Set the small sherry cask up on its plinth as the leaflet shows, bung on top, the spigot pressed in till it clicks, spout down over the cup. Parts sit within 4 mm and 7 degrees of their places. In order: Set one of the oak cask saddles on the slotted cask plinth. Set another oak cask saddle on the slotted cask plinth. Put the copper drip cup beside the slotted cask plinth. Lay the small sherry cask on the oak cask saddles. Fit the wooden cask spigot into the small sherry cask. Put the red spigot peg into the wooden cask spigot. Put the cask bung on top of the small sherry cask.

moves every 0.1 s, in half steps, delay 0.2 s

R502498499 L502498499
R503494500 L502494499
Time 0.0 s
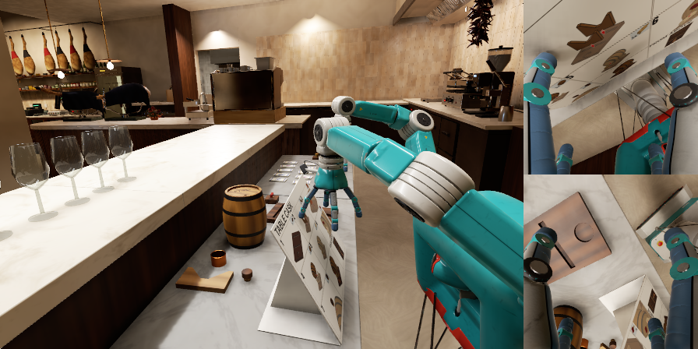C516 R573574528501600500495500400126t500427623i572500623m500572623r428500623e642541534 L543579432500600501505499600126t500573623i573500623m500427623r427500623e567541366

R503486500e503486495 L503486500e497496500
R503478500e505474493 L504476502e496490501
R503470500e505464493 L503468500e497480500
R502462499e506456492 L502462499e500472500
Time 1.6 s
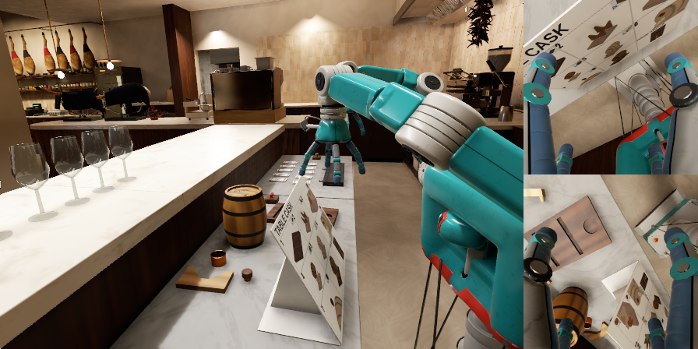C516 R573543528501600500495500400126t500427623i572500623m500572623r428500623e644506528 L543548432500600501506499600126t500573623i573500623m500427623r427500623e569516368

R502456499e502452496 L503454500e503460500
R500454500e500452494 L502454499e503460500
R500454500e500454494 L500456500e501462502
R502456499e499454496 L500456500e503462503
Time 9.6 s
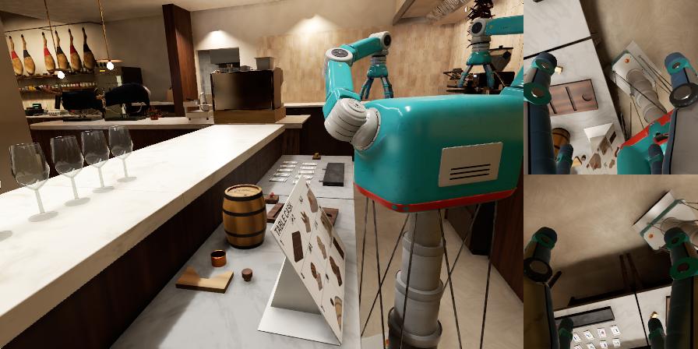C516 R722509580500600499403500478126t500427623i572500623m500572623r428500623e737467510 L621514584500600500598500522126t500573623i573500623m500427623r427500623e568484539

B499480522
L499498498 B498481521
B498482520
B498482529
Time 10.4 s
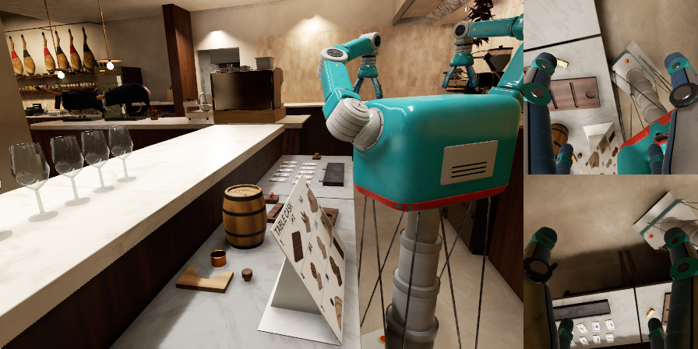C516 R708508593500600499407500464126t500427623i572500623m500572623r428500623e732466528 L608514582500600501593500535126t500573623i573500623m500427623r427500623e561484531

B498488561
B498490565
R498498500500498500500 B498492569
L500498500 B499494572
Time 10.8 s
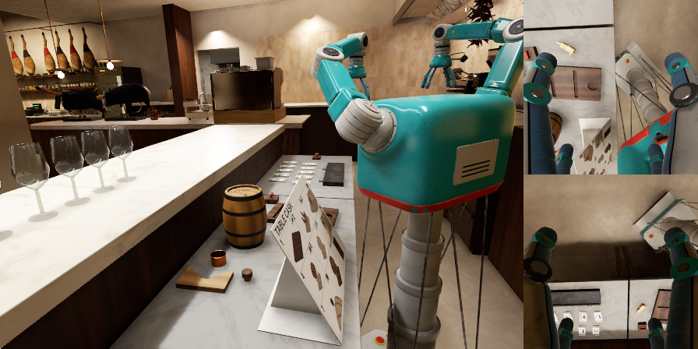C516 R690508605501600499414500449126t500427623i572500623m500572623r428500623e724466546 L593514577500600501586499550126t500573623i573500623m500427623r427500623e554484518

B500496576
B500498580
B501500584
L499498498 B501502586
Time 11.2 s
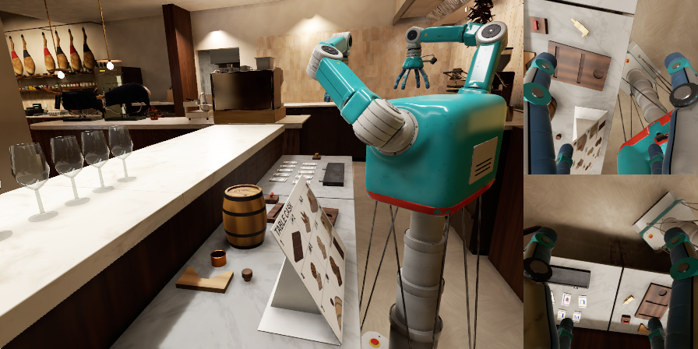C516 R664508615501600499427500431126t500427623i572500623m500572623r428500623e709466565 L575514567500600501574500568126t500573623i573500623m500427623r427500623e550484501

B502505585
B502507585
B502509584
B502511581
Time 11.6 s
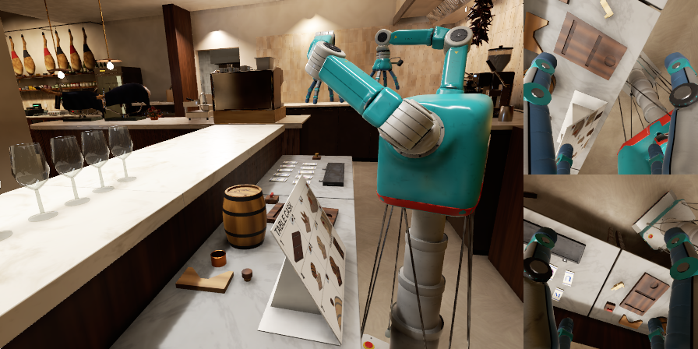C516 R631508621501600500446500416126t500427623i572500623m500572623r428500623e687466583 L557514552500600501555500584126t500573623i573500623m500427623r427500623e548484482

B501514578
R500498497 B501516572
B500518566
B499521559
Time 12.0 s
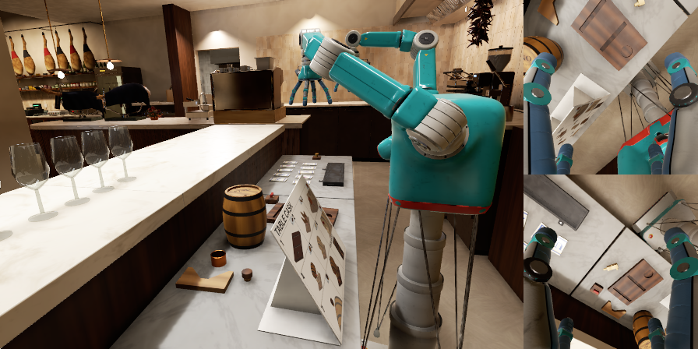C516 R597508618501600500469500405126t500427623i572500623m500572623r428500623e660466596 L542514534500600501533499595126t500573623i573500623m500427623r427500623e551484463

B499523556
B499525555
B498527548
B499528545
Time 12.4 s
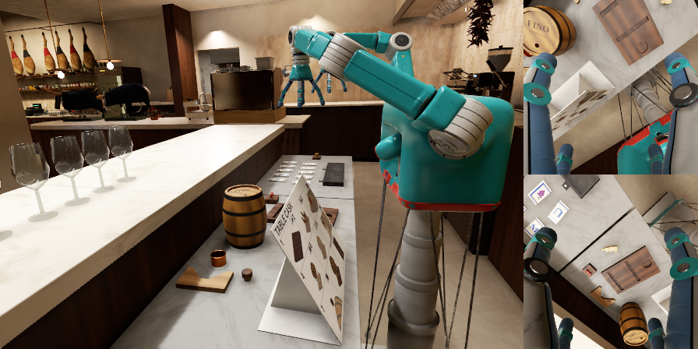C516 R572508611501600500487500401126t500427623i572500623m500572623r428500623e641466601 L533514518500600501515500599126t500573623i573500623m500427623r427500623e555484452

B500529545
R502498499 B501531533
R500498500 L498498501 B502532526
B503532521
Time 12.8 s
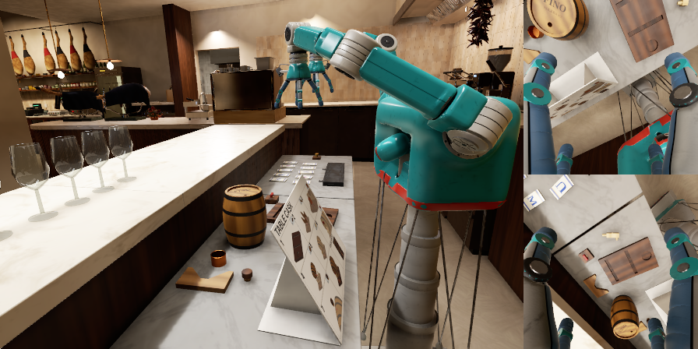C516 R559508605501600500498500400126t500427623i572500623m500572623r428500623e629466602 L531514508500600501504499600126t500573623i573500623m500427623r427500623e559484445

R505496501 L505496501
R504496500500502500500
hold
hold
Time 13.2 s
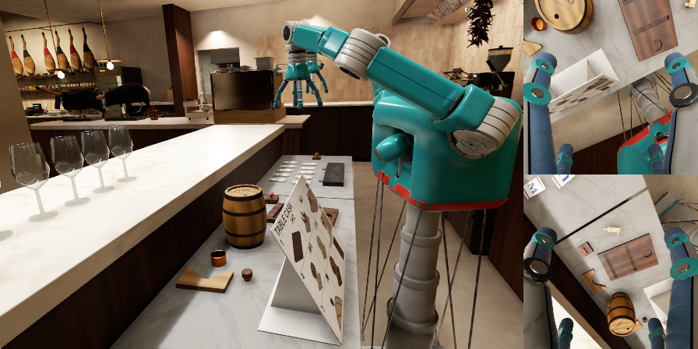C516 R554508602501600500502500400126t500427623i572500623m500572623r428500623e625466603 L530514504500600500499500600126t500573623i573500623m500427623r427500623e561484443

R503498501
hold
hold
hold
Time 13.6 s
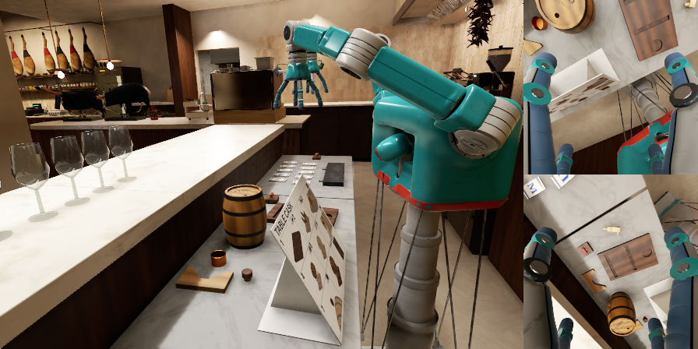C516 R554508602501600500501500400126t500427623i572500623m500572623r428500623e625466603 L530514504500600501499499600126t500573623i573500623m500427623r427500623e561484443

B500500500
Ri503500499r497500499
Ri510500495r490500495
R506498503500502500500i512500494r488500494 L503498505500502500500
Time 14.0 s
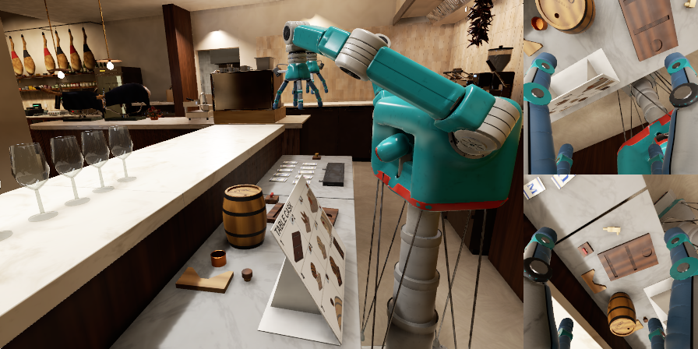C516 R553509601501600500503500400126t500427623i572500623m500572623r427500623e625466603 L530514503500600500497500600126t500573623i573500623m500427623r427500623e563484442

R506500506i518500489r482500489 L499500507
Ri514500490r486500490
R503494498 L505494497
R498496497i504500497r496500497 L502496495
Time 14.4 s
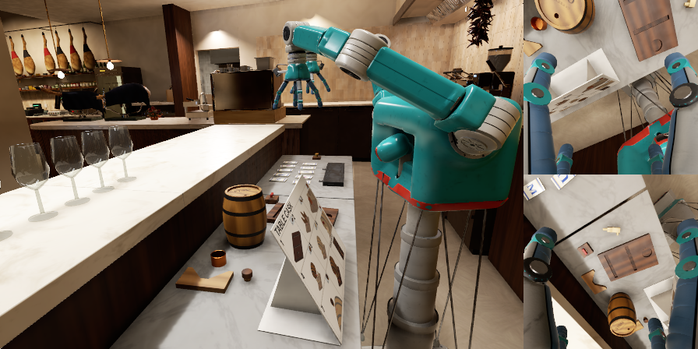C516 R555509603501600500501500400126t500427623i589500615m500572623r411500615e626467603 L530514505500600500500500600126t500573623i573500623m500427623r427500623e562484444

R495498498500498500500i506500495r494500495
Rt500503500i505500496m500498500r495500496
R507494505488504507500t500511500m500489500e511524533 L503496498500498500500
R518490513475512516500t500512500m500488500e529556573
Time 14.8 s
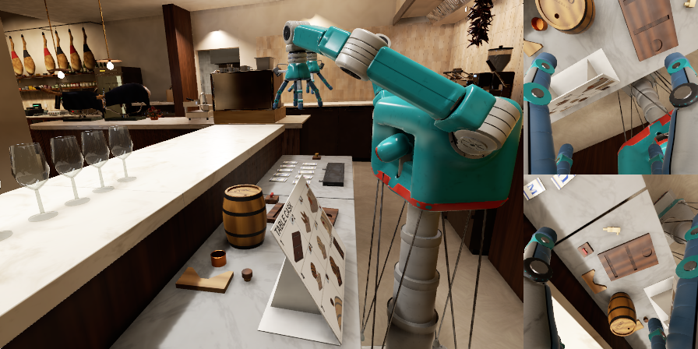C516 R554508602501600500501500400126t500428623i595500610m500572623r405500610e625466603 L530514504500600501500499600126t500573623i573500623m500427623r427500623e561484443

R522490522464516522500t500510499m500490499e535580591
R517492527460518522500t500507499m500490499 L502498503
R510492522455520523500t500506500m500489500
R505492518452524525500t500505500m500488500
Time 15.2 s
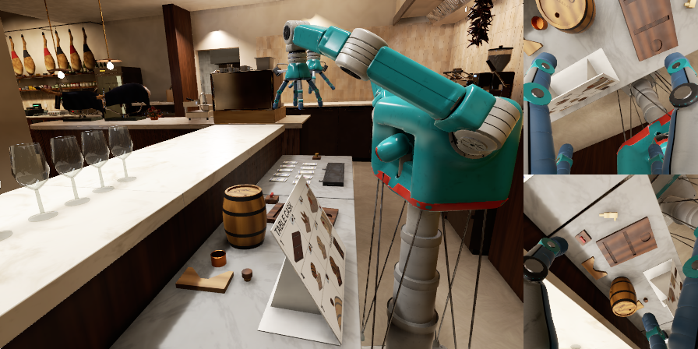C516 R557507605488597481494480402104t500441623i596500609m500559623r404500609e632481619 L530514504500600501499499600126t500573623i573500623m500427623r427500623e561484443

R497496520447526525500t500506500m500488500
R489502522446528523500t500507500m500488500
R478508522447530520500t500508500m500488500
R466516517447532516500t500508500m500488500
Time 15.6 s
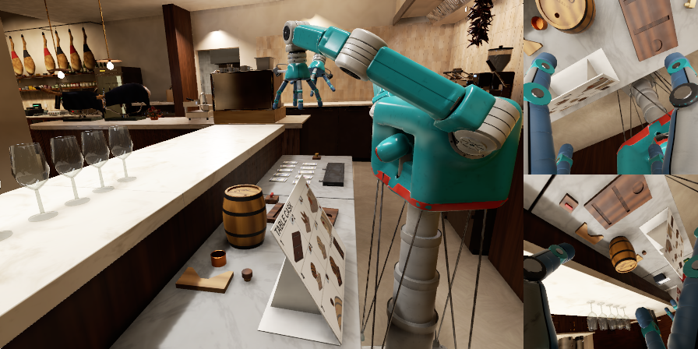C516 R556506608466580451484444419083t500448623i596500609m500545623r404500609e643487621 L530514504500600501499499600126t500573623i573500623m500427623r427500623e561484443

R456526511447532511500t500508500m500488500
R446538505447532507500t500510500m500488500
R437550498446534502500t500512500m500488500
R428564490448534497500t500512500m500495500
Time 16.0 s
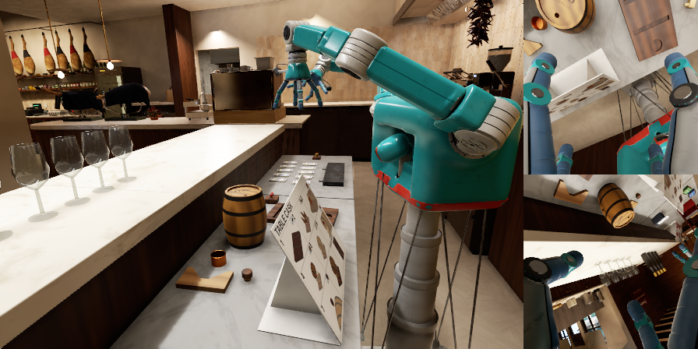C516 R547510610445552435476415452059t500458623i596500609m500531623r404500609e645491623 L530514504500600501499499600126t500573623i573500623m500427623r427500623e561484443

R422574479452532492500t500512500m500494500
R421582469458532487500t500512500m500496500
R425588460464530481500t500505498i499500500m500489496r501500500
R432590451470526480500t500502500i500500499m500498500r500500499
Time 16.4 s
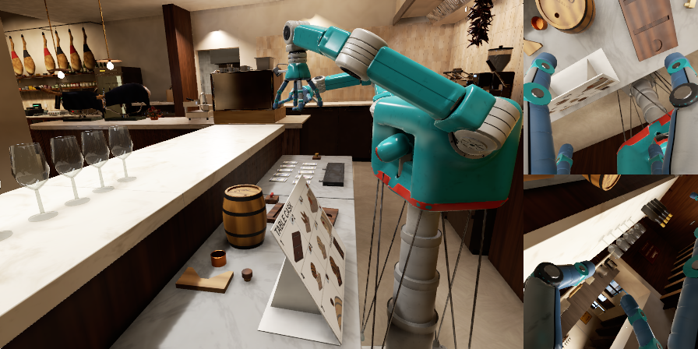C516 R530524606431530435465407494035t500474623i596500609m500523623r404500609e637496628 L530514504500600501499499600126t500573623i573500623m500427623r427500623e561484443

R437592444474522478500t500505498i500500499m500493497r500500499
R441592439480520477500t500515494i498500502m500483491r502500502
R447594433485520474500t500501501i501500500m500501501r499500500
R452594431492518473500t500503499i500500501m500495498r500500501
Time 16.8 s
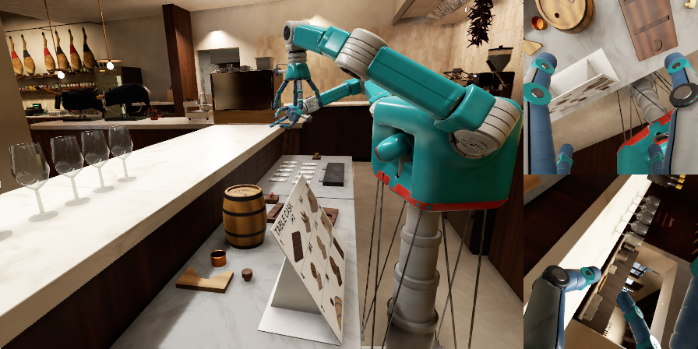C516 R515544595424528442452415522021t500481622i595500608m500515621r405500608e622504633 L530514504500600501499499600126t500573623i573500623m500427623r427500623e561484443

R458594429496516472500t500494504i501500499m500512505r499500499
R460594428499516473500
R463594429503516473500t500496502
R466598432509516472500
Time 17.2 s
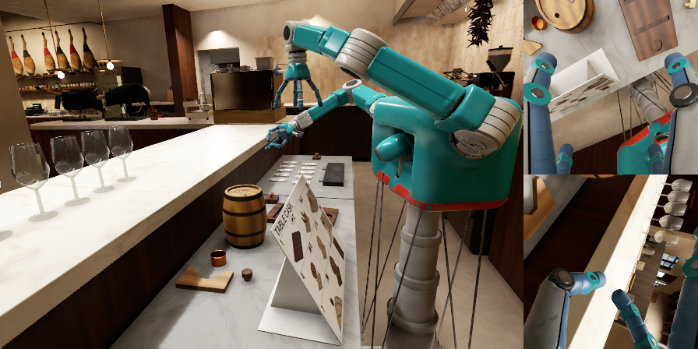C516 R505565580424541449439428533017t500483622i595500609m500514621r405500609e604514633 L530514504500600501499499600126t500573623i573500623m500427623r427500623e561484443

R468600435517514472500i502500498r498500498
R469604440521514472500i502500498r498500498
R465604449527516474500
R458602462535518476500i502500498r498500498
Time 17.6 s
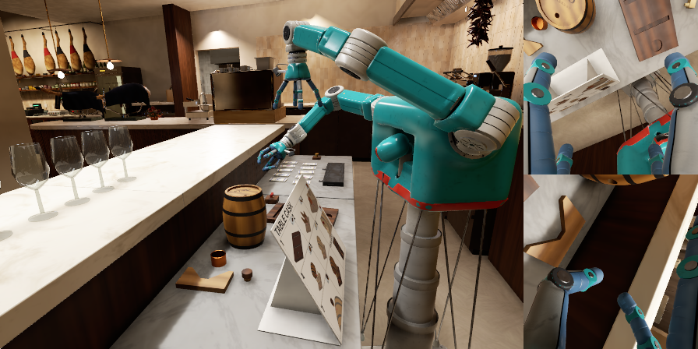C516 R498588565430560462429438534026t500480623i593500611m500520623r407500611e581519624 L530514504500600501499499600126t500573623i573500623m500427623r427500623e561484443

R450594475542518481500i502500498r498500498
R443584488547518485500i504500496r498500498
R443568500544516489500r495500496
R449544508538512495500
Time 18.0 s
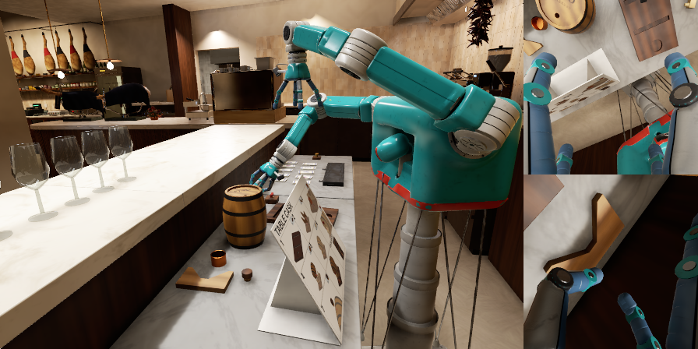C516 R487611558437577490424442527026t500480623i592500613m500520623r408500613e559527605 L530514504500600501499499600126t500573623i573500623m500427623r427500623e561484443

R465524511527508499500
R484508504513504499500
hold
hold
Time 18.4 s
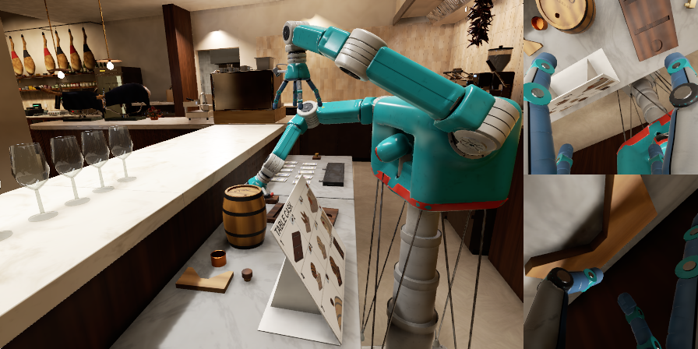C516 R478620560440579515423439519026t500480623i592500612m500520623r405500609e551533592 L530514504500600501499499600126t500573623i573500623m500427623r427500623e561484443

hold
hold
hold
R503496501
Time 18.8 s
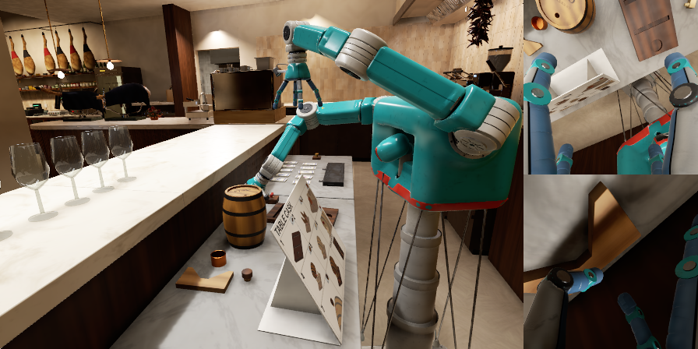C516 R478620560441579515423439518026t500480623i592500612m500520623r404500609e551533592 L530514504500600501499499600126t500573623i573500623m500427623r427500623e561484443

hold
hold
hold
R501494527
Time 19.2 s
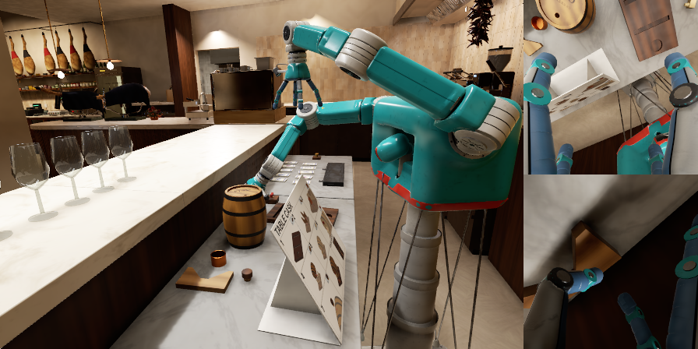C516 R478620560440579515423439518026t500480623i592500612m500520623r404500609e551533592 L530514504500600501499499600126t500573623i573500623m500427623r427500623e561484443

R502494554
R505494566e516490532
R505494559e516488528
R503494535
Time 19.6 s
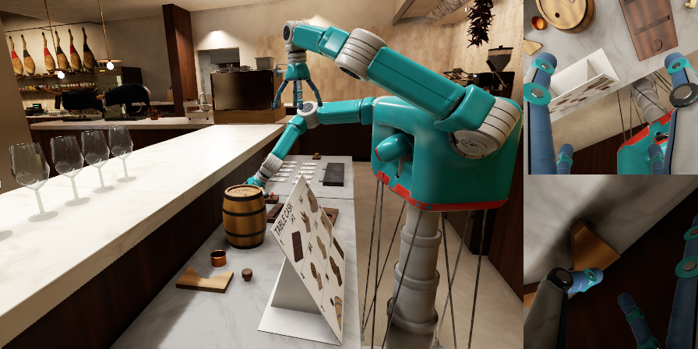C516 R478620568440579515423439518026t500480623i592500612m500520623r404500609e554531597 L530514504500600501499499600126t500573623i573500623m500427623r427500623e561484443

R502496512
hold
hold
R490506508
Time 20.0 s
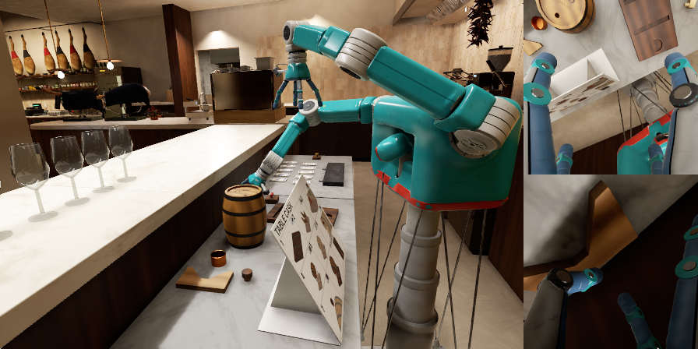C516 R478620574440579515423439518026t500480623i592500612m500520623r404500609e555530600 L530514504500600501499499600126t500573623i573500623m500427623r427500623e561484443

R482516517
R476524523
R475526525499500503500
R479526521
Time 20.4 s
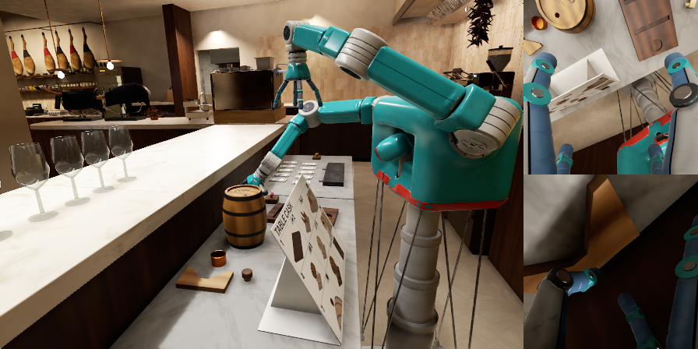C516 R475622576441579515423439518026t500480623i592500612m500520623r404500609e554534598 L530514504500600501499499600126t500573623i573500623m500427623r427500623e561484443

R487524514
R495518507
R499512503500498500500
R501506502
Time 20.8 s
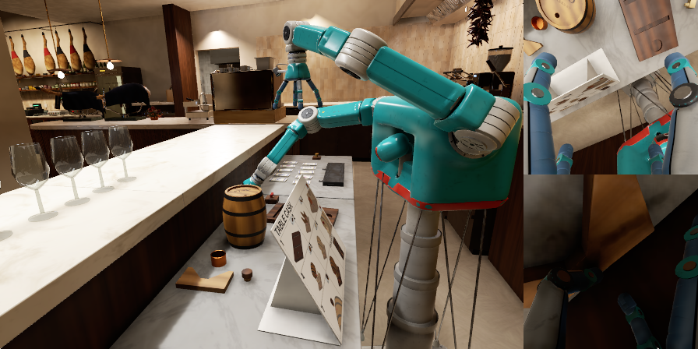C516 R471629580440578515424438519026t500481623i592500612m500520623r404500609e554539596 L530514504500600501499499600126t500573623i573500623m500427623r427500623e561484443

hold
Rt500496502
Rt500495502
R504502500t500494503
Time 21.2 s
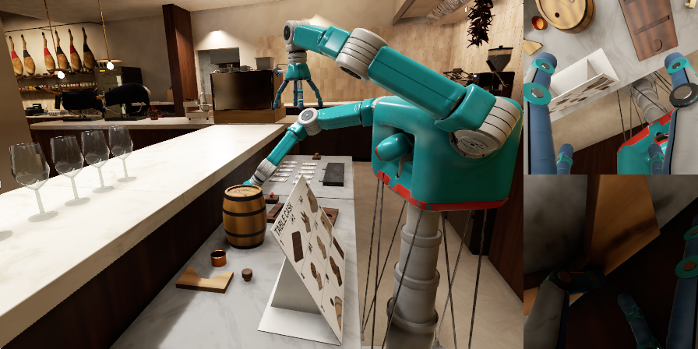C516 R471629580440579514424438518022t500484621i592500612m500520623r404500609e554540595 L530514504500600501499499600126t500573623i573500623m500427623r427500623e561484443

R512504498t500493503
R522504495t500492503
R533504493e505494513
R539504492t500490504
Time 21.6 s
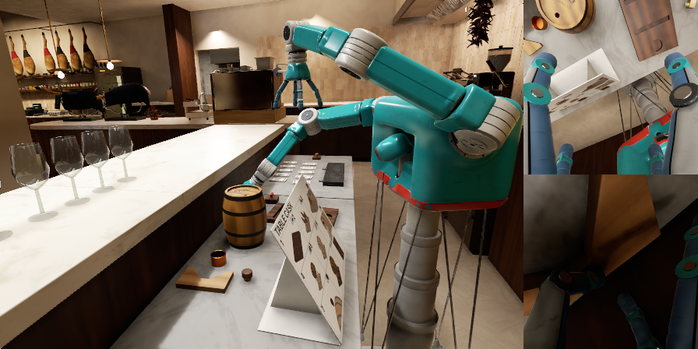C516 R472630580439578514424438518022t500485621i592500612m500520623r404500609e555540597 L530514504500600501499499600126t500573623i573500623m500427623r427500623e561484443

R540504489t500489504
R535504492t500488504
R520502496t500493502
Rt500503499
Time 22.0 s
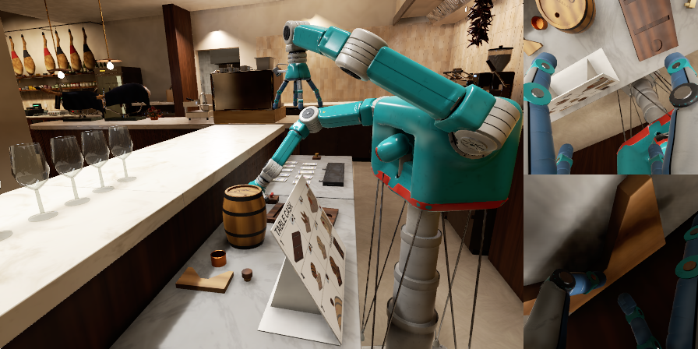C516 R479630578440579514424438518028t500478624i592500612m500520623r404500609e557538600 L530514504500600501499499600126t500573623i573500623m500427623r427500623e561484443

Rt500506498
hold
R503494501
R500478500
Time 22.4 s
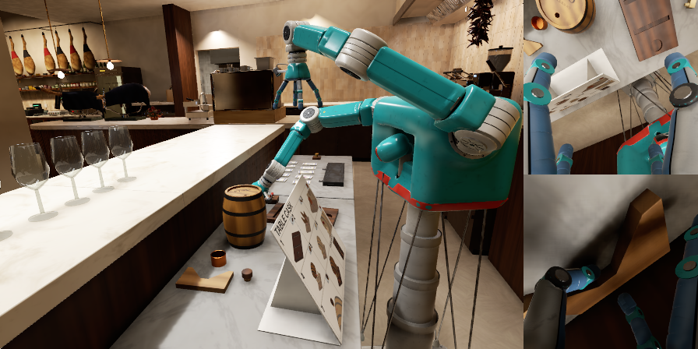C516 R480630578440579514424438518028t500479624i592500612m500520623r404500609e557538601 L530514504500600501499499600126t500573623i573500623m500427623r427500623e561484443

R497460499500502500500
R495448498
R493448499e499462503
R496466500i502500498
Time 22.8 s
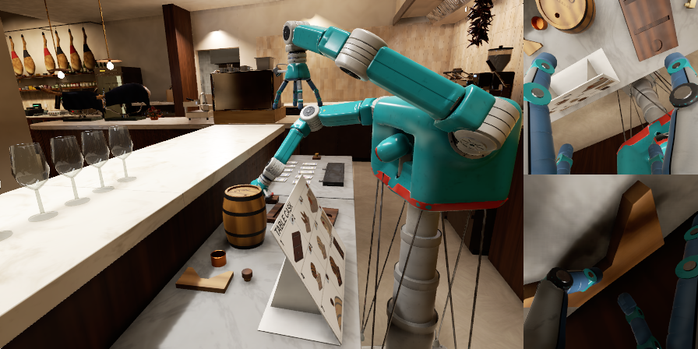C516 R480625578440579515424438519026t500480623i592500612m500520623r404500609e557534602 L530514504500600501499499600126t500573623i573500623m500427623r427500623e561484443

R498486501
hold
Ri502500498
R503496501t500508500i507500494
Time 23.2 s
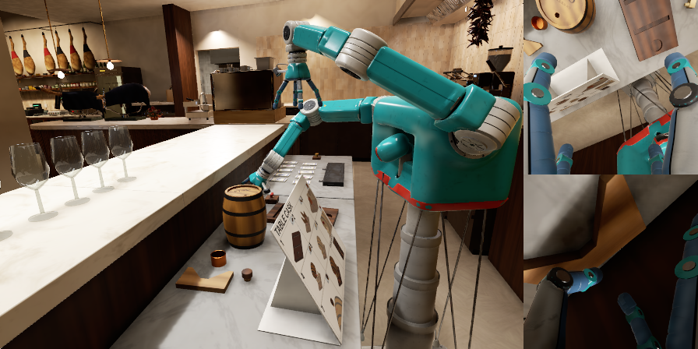C516 R478620578440579515424438519026t500480623i591500613m500520623r404500609e557530602 L530514504500600501499499600126t500573623i573500623m500427623r427500623e561484443

Rt500519494i507500494
Rt500525485
Rt500526478
Rt500522478
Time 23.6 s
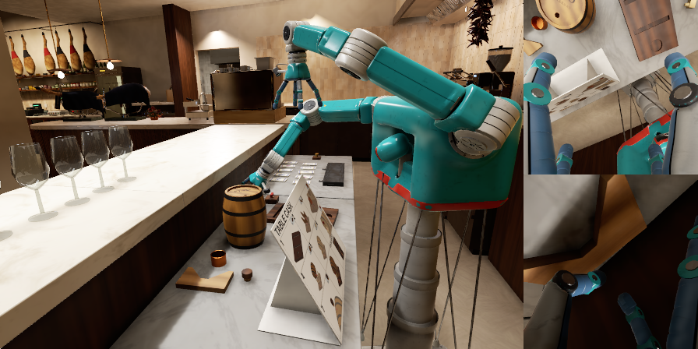C516 R479620578440579515424438519013t500493620i596500609m500520623r404500609e557530602 L530514504500600501499499600126t500573623i573500623m500427623r427500623e561484443

Rt500516481
Rt500511486
hold
Rt500502493
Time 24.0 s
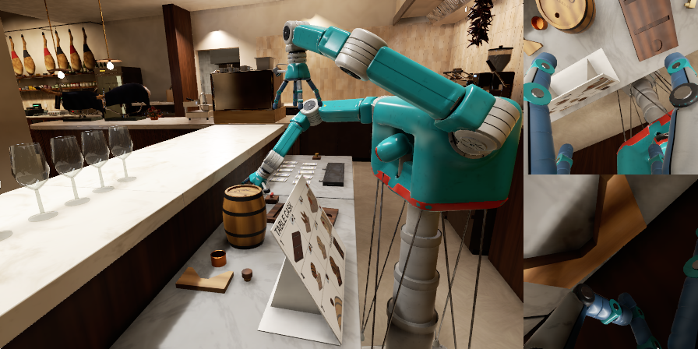C516 R479620578440579515424438519000t500520594i598500607m500520623r404500609e557530602 L530514504500600501499499600126t500573623i573500623m500427623r427500623e561484443

Rt500500496
hold
hold
R490514506499500494500
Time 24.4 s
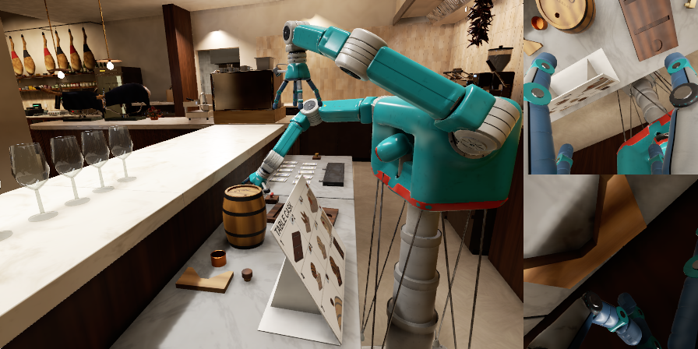C516 R479620578440579515424438519000t500524585i598500607m500520623r404500609e557530602 L530514504500600501499499600126t500573623i573500623m500427623r427500623e561484443

R479532512499500489500
R473542513498500488500
R473542513496500489500
R481538511496500493500
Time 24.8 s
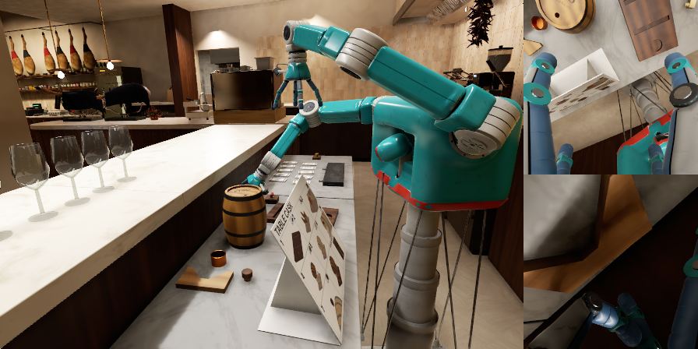C516 R476625580444582514420442519000t500523585i598500607m500520623r404500609e554534597 L530514504500600501499499600126t500573623i573500623m500427623r427500623e561484443

R492534507498500497500
R498528501
R503524498
R510516492e498508492
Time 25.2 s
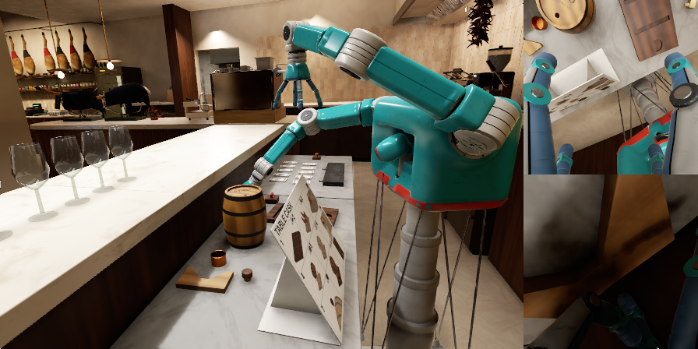C516 R472634581449585513418447520000t500523585i598500607m500520623r404500609e553542593 L530514504500600501499499600126t500573623i573500623m500427623r427500623e561484443

R517506490e500492500
R525500484
R532500480
R533498477
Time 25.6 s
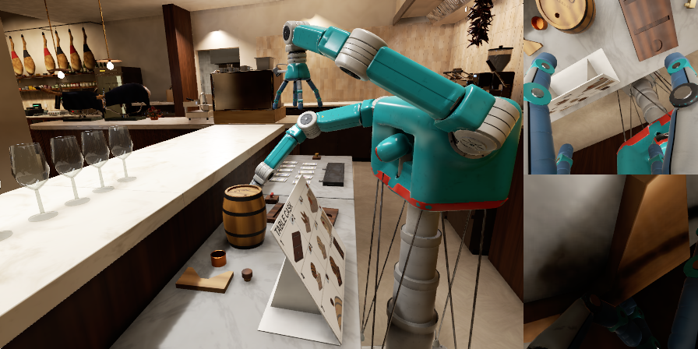C516 R474637580448585513418447520000t500523585i598500607m500521623r404500609e553542593 L530514504500600501499499600126t500573623i573500623m500427623r427500623e561484443

R533496477
R531496478
R524496482
R517498489502500499500
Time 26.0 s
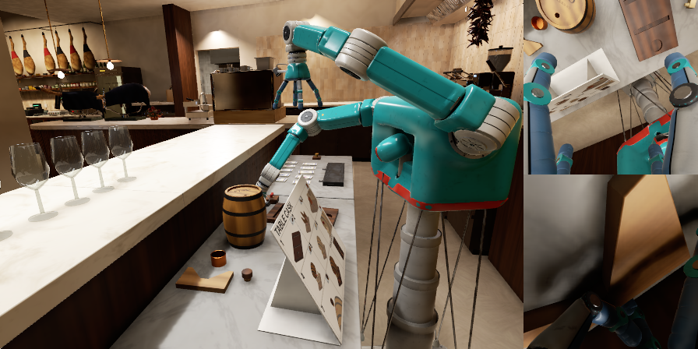C516 R481637575448585513418447520000t500523585i598500607m500521623r404500609e554540595 L530514504500600501499499600126t500573623i573500623m500427623r427500623e561484443

R507498496
hold
hold
R500484500 L519494476503500505500
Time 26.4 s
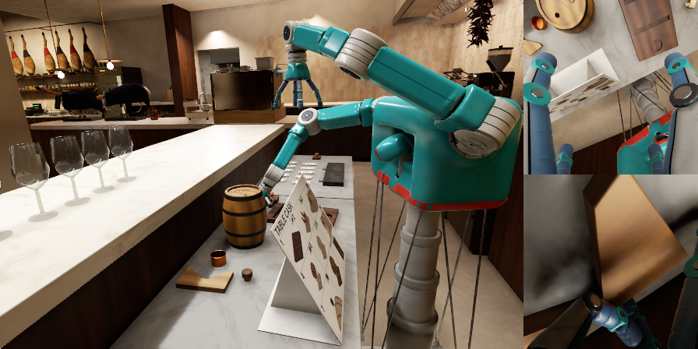C516 R484637573449585513418447520000t500523585i598500607m500521623r404500609e554540596 L530514504500600501499499600126t500573623i573500623m500427623r427500623e561484443

R500468500 L535490448506500510500
R506448499497498499500m500499500 L543486421509500516500
R517440497495498498500e514450529 L541484409511500519500
R538438502487494498500e524444544 L525486401511500519500
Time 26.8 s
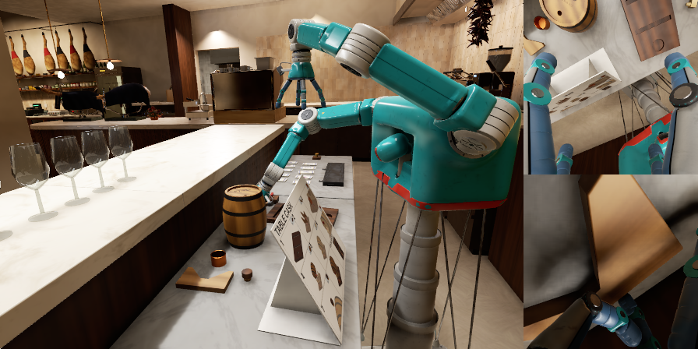C516 R484631573449585512417447520000t500523585i598500607m500520623r404500609e555536598 L535513494493600504499496600126t500573623i573500623m500427623r427500623e560481426

R556442501482490496500e538444556 L509486397511500519500
R563452502481490495500e546456559 L493486394511500519500
R560462501482490496500e543466549 L481484396511500519500
R538478499487492498500 L465486400511502519500
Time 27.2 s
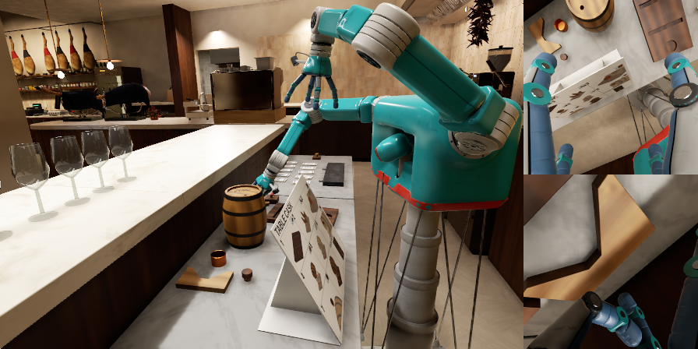C516 R492621573450587502415451520000t500523585i598500607m500520623r404500609e562524609 L537511475479597512500488599126t500573623i573500623m500427623r427500623e564480398

L455486406511500519500
L442490413509500516500
L436490421508500514500
L439490436507500512500
